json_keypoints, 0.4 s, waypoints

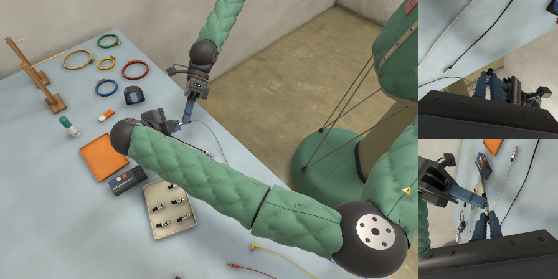R 791 367 906, 13 81 -57, 34 -58 -74, 9. L 817 398 909, -24 -70 -67, 41 -70 58, 10. Camera 604 818 1527, 13 -53 -84, -98 -19 -3
{"right": {"points": [774.9, 269.1, 974.4, 786.0, 374.8, 916.8, 795.7, 358.3, 895.5]}, "left": {"points": [845.6, 482.4, 989.1, 822.9, 387.7, 917.4, 810.5, 408.7, 899.8]}}

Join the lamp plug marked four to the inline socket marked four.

{"right": {"points": [783.1, 265.8, 965.4, 793.8, 373.5, 912.6, 799.9, 363.0, 896.4]}, "left": {"points": [844.5, 480.1, 987.6, 818.3, 388.6, 913.8, 809.9, 402.8, 901.9]}}
